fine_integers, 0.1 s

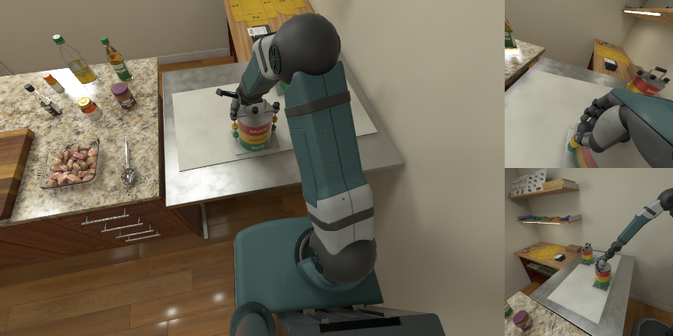R 629 195 231, -5 36 -93, 96 -23 -14, 20, tips 17 28 124, 24 61 125, 5 64 124. Base. Head -4 62. Camera 4 169 934, 46 -4 -88, -7 -100 0
62897,19495,23080,-22202,-17145,-2566,1993,1691,2766,12435,2403,6137,12465,530,6381,12376,0,0,0,-745,10860

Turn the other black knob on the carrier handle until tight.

62791,19534,23132,-22200,-17149,-2536,2950,1639,2273,12381,2397,6838,12462,530,7132,12423,2,0,-6,-737,10852
